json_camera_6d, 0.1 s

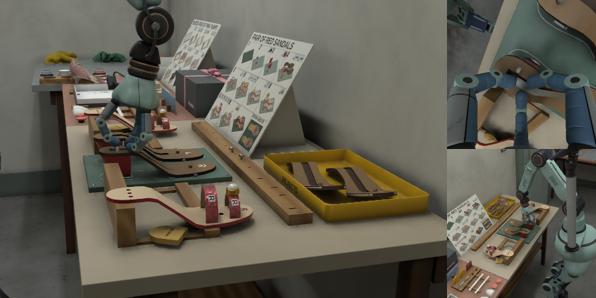R -201 -2 1147, -27 95 19, 92 20 33, 19, tips 0 -17 132, 15 9 132, -15 9 132. Base. Camera 377, 1 -96 -27
{"arm": {"position": [-0.201, -0.002, 1.147], "rotation": [-0.277, -0.260, 0.925, 0.923, 0.196, 0.331], "gripper": 0.019, "thumb": [0.000, -0.017, 0.132], "index": [0.015, 0.009, 0.132], "middle": [-0.015, 0.009, 0.132]}, "base": [0.000, 0.000, 0.000]}

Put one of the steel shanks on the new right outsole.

{"arm": {"position": [-0.201, -0.006, 1.146], "rotation": [-0.277, -0.260, 0.925, 0.923, 0.196, 0.331], "gripper": 0.020, "thumb": [0.000, -0.017, 0.132], "index": [0.016, 0.009, 0.132], "middle": [-0.016, 0.009, 0.133]}, "base": [0.000, 0.000, 0.000]}
